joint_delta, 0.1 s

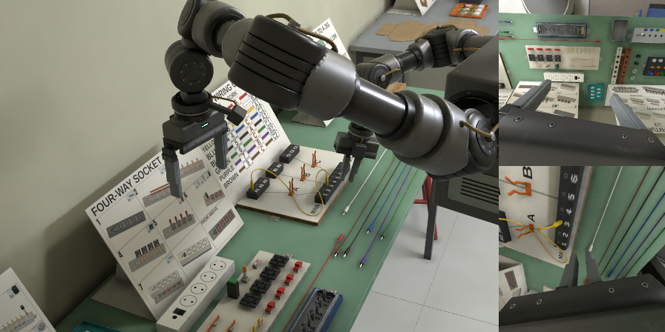R joints 74 33 -93 102 -66 -18 23, 513 -165 95, 14 21 -97, -74 -62 -25, 15. L joints 150 52 -142 103 -83 32 127, 450 471 429, 0 0 -100, 0 100 0, 110. Torso joints 801. Base. Camera -252 1170 998, 56 -67 -49, -78 -62 -5

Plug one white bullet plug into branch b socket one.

R485504522468503559543500 B500500500
